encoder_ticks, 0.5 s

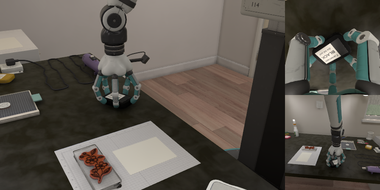R joints 23 57 92 0 31 -46, 575 -217 22, -1 0 -100, 92 38 0, 68, tips 0 -44 147, 50 -16 146, 24 34 146, -24 34 146, -51 -16 146. Torso joints 716. Camera 958 495 428, -50 -74 -44, -83 56 0
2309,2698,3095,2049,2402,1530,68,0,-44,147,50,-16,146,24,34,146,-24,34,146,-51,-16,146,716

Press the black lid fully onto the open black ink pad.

2309,2728,3075,2049,2392,1530,53,0,-28,142,28,-10,141,12,17,140,-13,16,139,-28,-9,141,715
